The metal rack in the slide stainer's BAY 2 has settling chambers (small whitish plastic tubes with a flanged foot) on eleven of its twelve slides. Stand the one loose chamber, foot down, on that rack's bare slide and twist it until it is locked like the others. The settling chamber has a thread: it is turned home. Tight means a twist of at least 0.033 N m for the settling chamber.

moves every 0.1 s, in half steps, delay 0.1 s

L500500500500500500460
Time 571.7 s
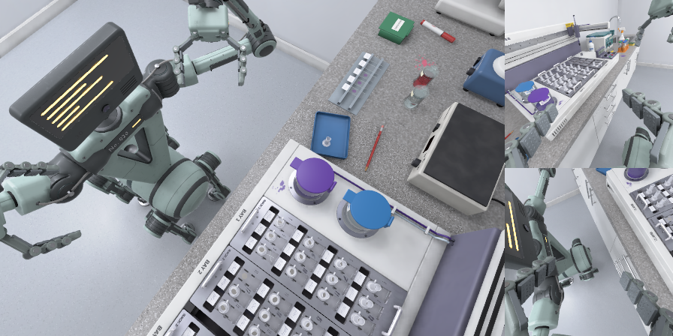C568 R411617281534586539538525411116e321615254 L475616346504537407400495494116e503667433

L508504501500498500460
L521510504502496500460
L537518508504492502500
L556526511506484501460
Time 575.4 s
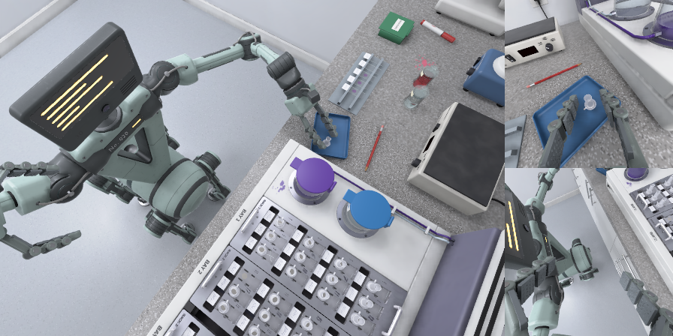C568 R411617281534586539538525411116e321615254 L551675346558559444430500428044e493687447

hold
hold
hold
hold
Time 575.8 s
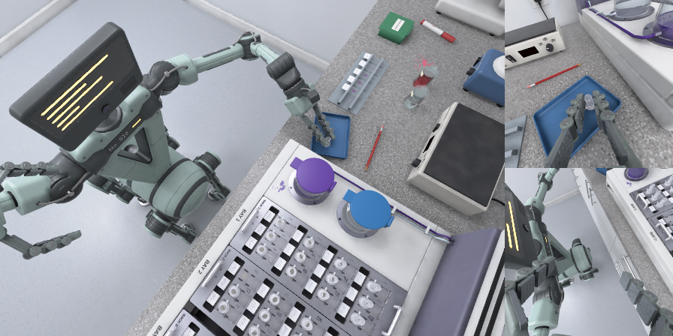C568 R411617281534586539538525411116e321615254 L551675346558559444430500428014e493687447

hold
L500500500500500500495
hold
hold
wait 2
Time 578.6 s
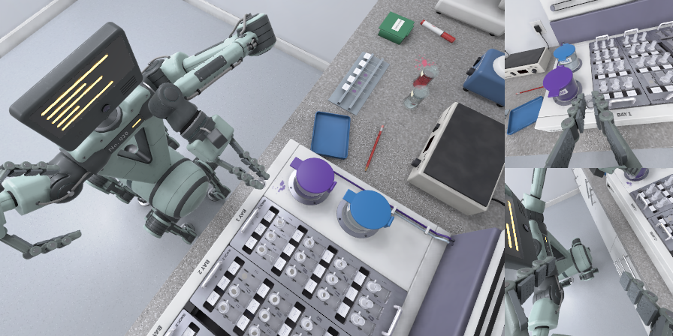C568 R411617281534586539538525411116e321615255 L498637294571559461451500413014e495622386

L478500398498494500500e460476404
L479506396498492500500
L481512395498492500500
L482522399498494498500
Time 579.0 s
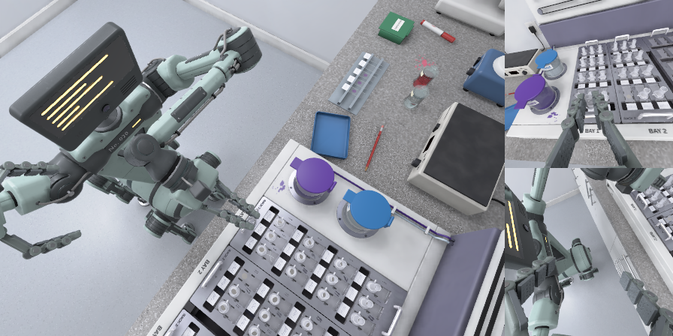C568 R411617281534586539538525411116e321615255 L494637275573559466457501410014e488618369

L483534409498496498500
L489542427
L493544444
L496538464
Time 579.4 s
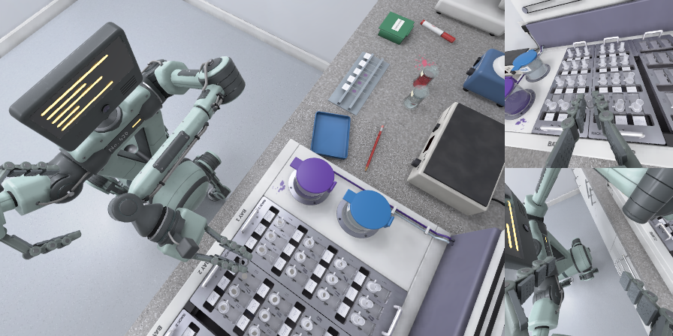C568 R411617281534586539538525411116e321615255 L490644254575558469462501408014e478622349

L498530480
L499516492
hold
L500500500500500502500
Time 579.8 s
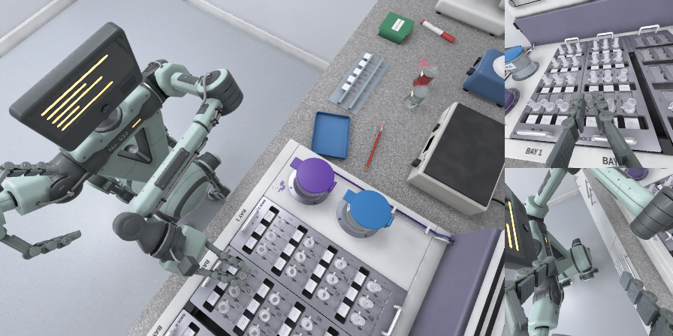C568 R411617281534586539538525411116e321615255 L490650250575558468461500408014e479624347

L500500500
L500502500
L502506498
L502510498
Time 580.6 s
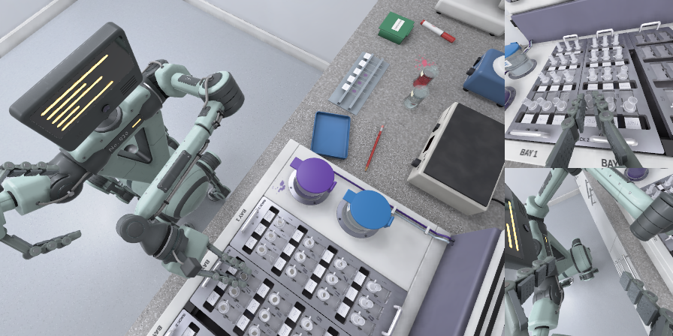C568 R411617281534586539538525411116e321615254 L490653250574559468461500408014e479626346

L500510500
L500508500
hold
hold
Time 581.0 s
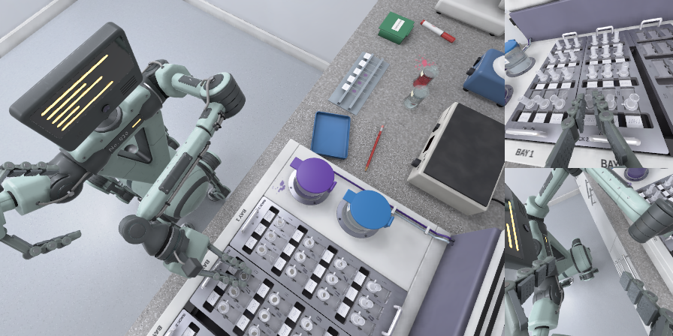C568 R411617281534586539538525411116e321615254 L490654250575559469461500408014e480626346

L500504500500510500500
L502504502500520500500
L502502502500528502500
L502502502502534502500
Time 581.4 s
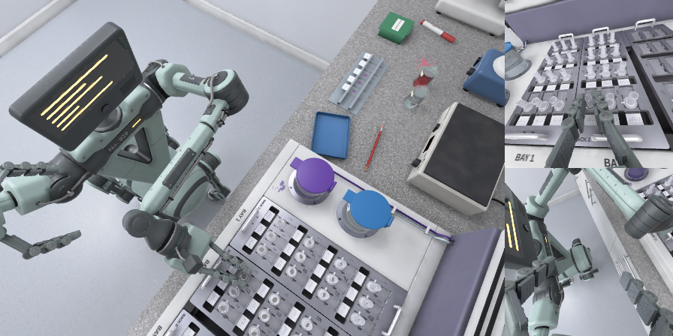C568 R411617281534586539538525411116e321615254 L490655250572558462454499411014e483627349

L502502502502538500500
L502502502500538500500
L502502502500536500500
L504502502502536500500
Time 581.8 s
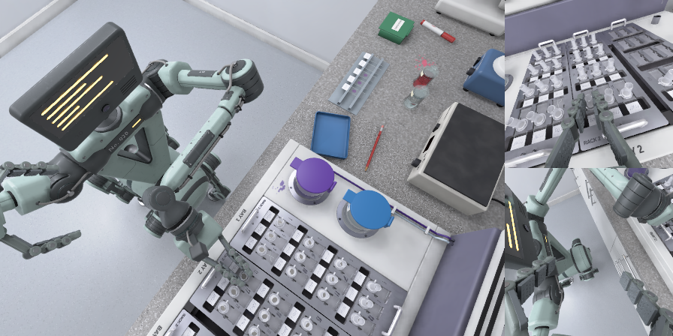C568 R411617281534586539538525411116e321615254 L490655251557558442429499430014e494631363

L504502502502538500500
L504502502502538500500
L504502502500538500500e525524541
L504502500500536500500
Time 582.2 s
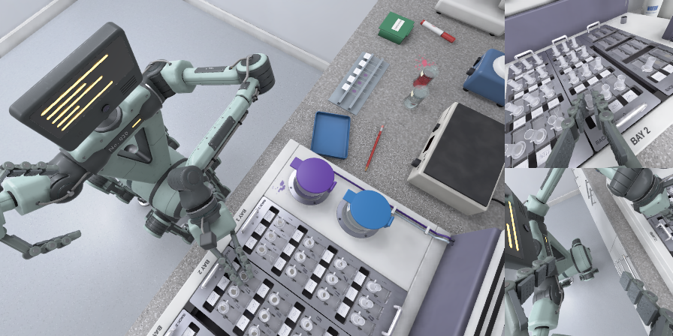C568 R411617281534586539538525411116e321615254 L491655251540559430413499450014e500636370

L504502500502534500500
L504502500502532498500
L502500500500526498500
L502498502500518500500
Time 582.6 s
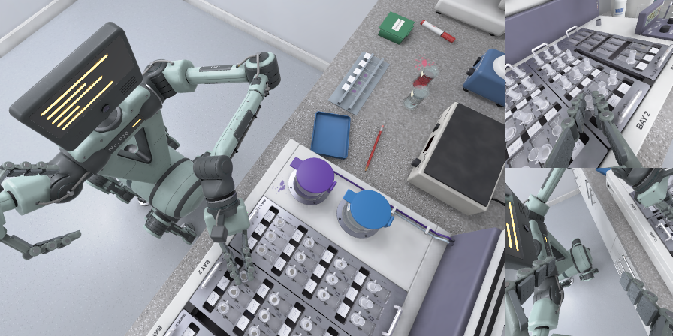C568 R411617281534586539538525411116e321615254 L492655251518559421403500477014e504643378

L502496502500512500500
L500496500500506500500
L500494500
hold
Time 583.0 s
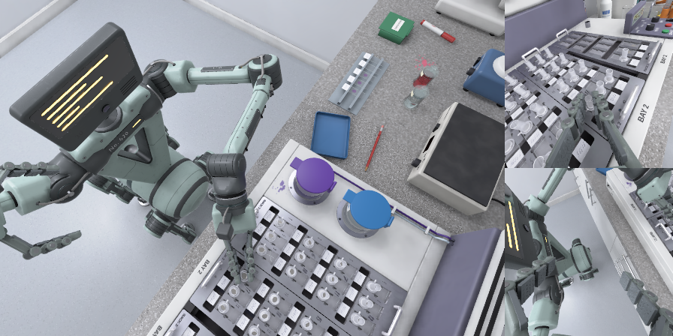C568 R411617281534586539538525411116e321615255 L492655251512559420401500485014e505644378

hold
hold
L500500500500500500500
hold
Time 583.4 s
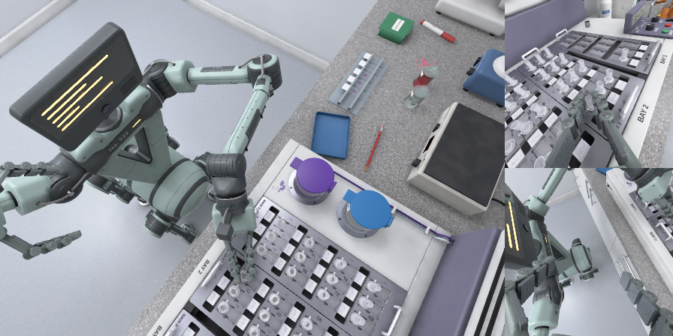C568 R411617281534586539538525411116e321615255 L492654251512559420401500485014e505644378

hold
hold
L500498500500500500510
hold
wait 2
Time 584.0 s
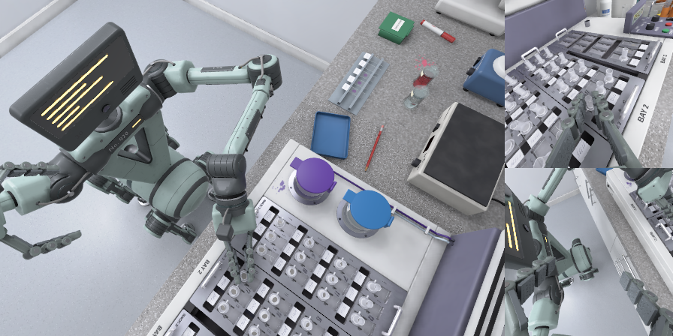C568 R411617281534586539538525411116e321615254 L492654251512559420401500485019e505644378

hold
L498494504
L499480508
L498462516498500498500
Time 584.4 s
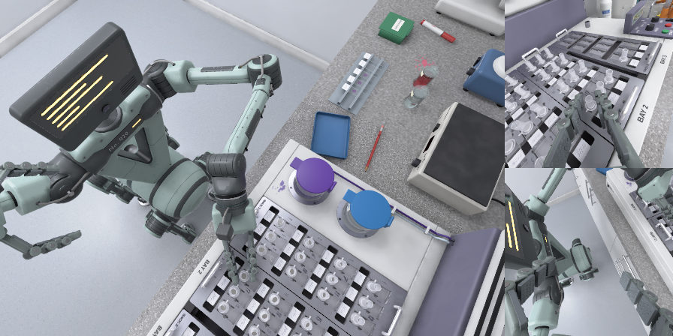C568 R411617281534586539538525411116e321615254 L492653251512559420401500485024e505643378

L497448525
L494434537
L493426545502502500530
L492430549
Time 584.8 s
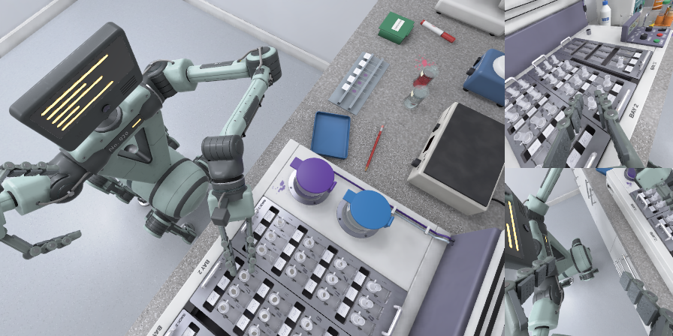C568 R411617281534586539538525411116e321615254 L491640258512558420401500485024e504638383

L493442545500500500500
L494460535
L495472525
L497486512
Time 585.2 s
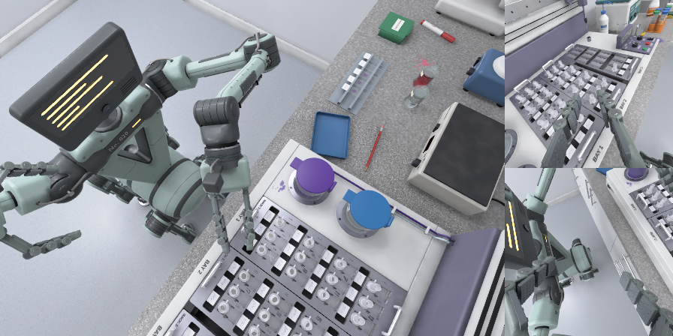C568 R411617281534586539538525411116e321615254 L489630266512559420401500485038e503635387

L498494504
hold
hold
hold
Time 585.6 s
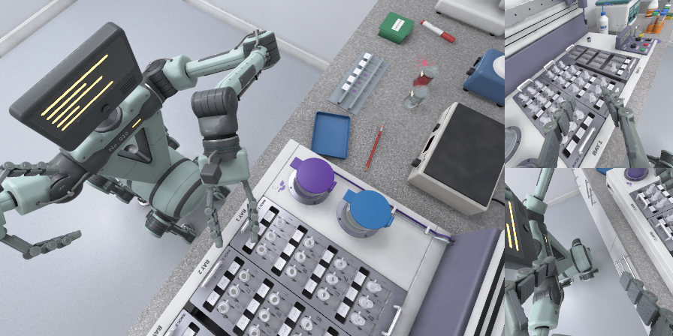C568 R411617281534586539538525411116e321615254 L489628268512559420401500485054e503634388

hold
hold
hold
hold
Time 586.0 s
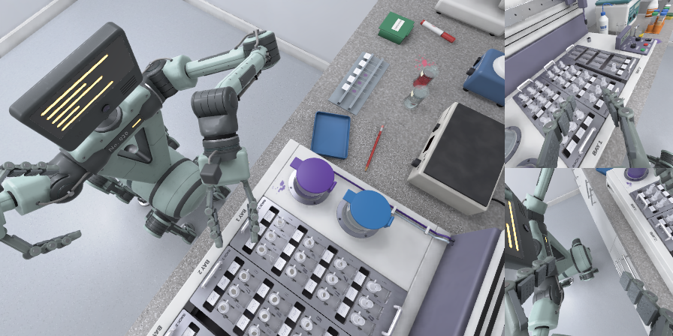C568 R411617281534586539538525411116e321615254 L489628268512559420401500485054e503634388

hold
hold
hold
hold
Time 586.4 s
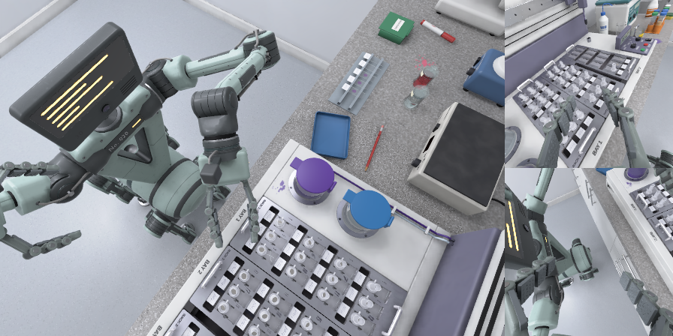C568 R411617281534586539538525411116e321615254 L489628268512559420401500485054e503634388

done
